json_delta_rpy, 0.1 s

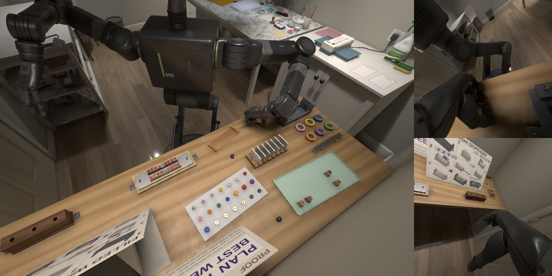R 317 -399 241, 0 0 -100, 100 0 0, 96, tips 15 -12 123, 21 106 124, 4 106 125, -13 107 122, -28 104 102. L 88 354 -5, 0 0 -100, 50 87 0, 22, tips 17 -21 106, 17 -72 107, 6 -44 75, -10 -40 66, -22 -39 60. Base. Camera 721 217 694, -58 -9 -81, -15 99 0

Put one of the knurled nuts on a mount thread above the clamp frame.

{"left": {"grip": 0.15}}
